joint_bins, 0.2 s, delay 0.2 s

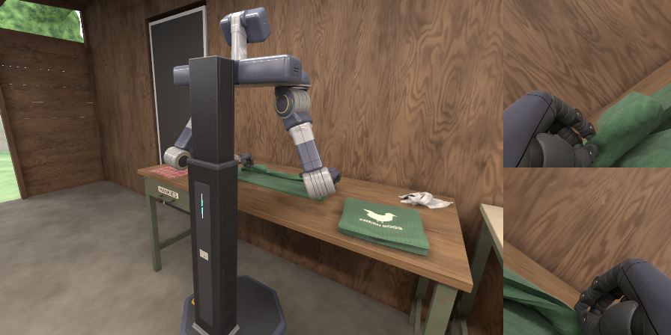R joints 106 29 -129 90 -90 -21 118, 519 -246 842, 69 -1 -72, 72 0 69, 0, tips 16 50 120, 23 59 126, 4 56 126, -12 50 121, -28 53 109. L joints -15 -32 15 107 21 1 -13, 427 229 860, 64 0 -77, -77 0 -64, 0, tips 17 -49 121, 23 -61 126, 3 -52 124, -12 -50 122, -27 -52 109. Torso joints 625. Base. Camera -723 -620 1243, 78 57 -26, 59 -80 2

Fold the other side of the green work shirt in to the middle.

128 128 128 128 128 128 128 0 128 128 128 128 128 128 128 128 128 128 128 128 128 128 128 127 128 128 127 128 130 128 0 128 128 128 128 128 128 128 128 128 128 128 128 128 128 128 128 128 128 128
